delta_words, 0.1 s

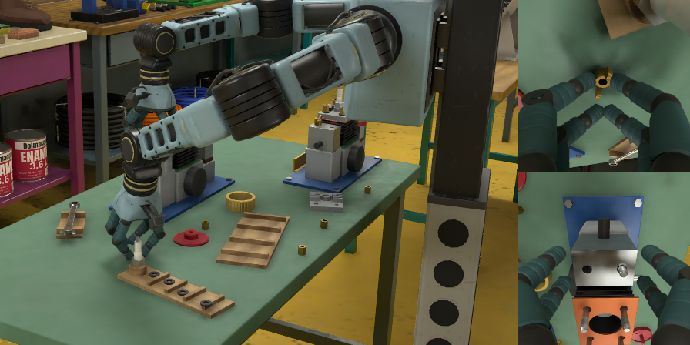R -203 507 1661, -1 100 0, -89 -1 46, 74, tips 18 -45 131, 19 45 131, -19 45 131, -19 -45 131. L -214 628 1407, -15 96 25, -86 0 -52, 11, tips 19 13 131, 19 -15 131, -19 -7 129, -19 7 129. Base. Camera 648, 1 32 95, 100 -3 0

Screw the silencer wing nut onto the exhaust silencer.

R left 1 up 23 tipaway 0 close 1t500499500i500500500m500500500 L left 1 up 3 tipaway 0 close 11t500496498i500508497m500502500r500498499 B500500500
